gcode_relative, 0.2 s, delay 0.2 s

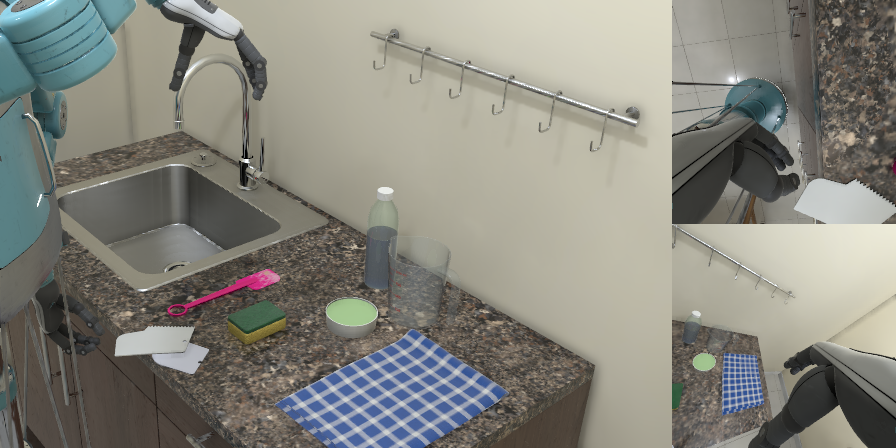R 405 60 544, 0 0 -100, 100 0 0, 96, tips 15 -12 123, 21 106 124, 4 106 125. L 141 181 5, 90 -16 -41, 42 2 91, 13, tips 16 -33 123, 21 -60 124, 5 -63 124. Camera 639 -1095 950, -4 88 -47, 100 7 4

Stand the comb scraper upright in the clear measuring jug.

T2 G91 G1 X10.4 Y-11.1 Z-0.8 A-0.2 B-7.0 C-4.6 S20.9
